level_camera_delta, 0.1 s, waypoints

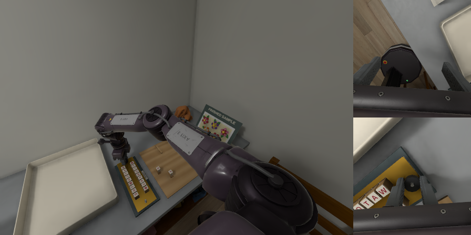R -288 625 469, 0 100 1, -6 -1 100, 27. L -466 376 -33, 0 100 0, -1 0 100, 110. Base. Camera 668, 0 58 82, 100 0 0

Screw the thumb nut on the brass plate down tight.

R501500498500529500473 L500500499500501500500 B500500500
